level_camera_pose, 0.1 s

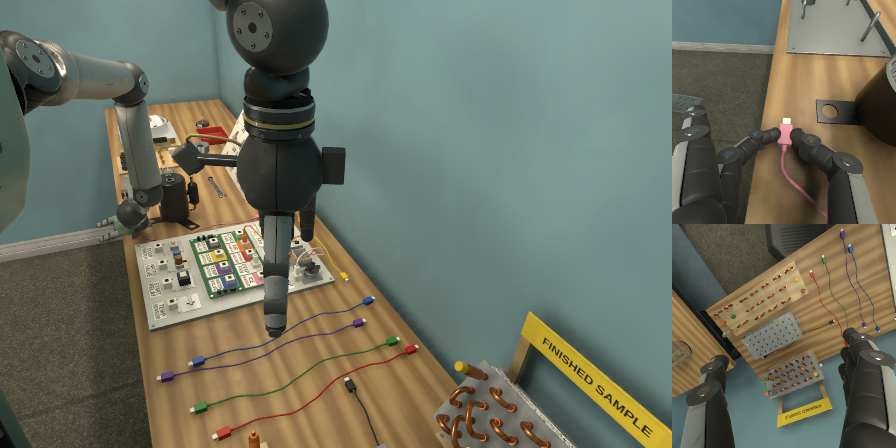R -42 285 370, 0 100 0, -2 0 100, 126, tips 0 -75 145, 23 74 147, 0 74 147, -23 74 147. L -610 792 1199, -37 65 66, 89 6 45, 8, tips 0 15 143, 23 -90 140, 0 -10 144, -23 -88 140. Base. Camera 807, 3 53 85, 100 -5 0
R490571342500600500498500600126t500500500i500500500m500500500r500500500 L348698550463565566589506545008t500500500i500500500m500500500r500500500 B500500500

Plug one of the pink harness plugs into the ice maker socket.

R490571343500600500498500600126 L347697549463565566589506545000t500460472m500551451r500502501
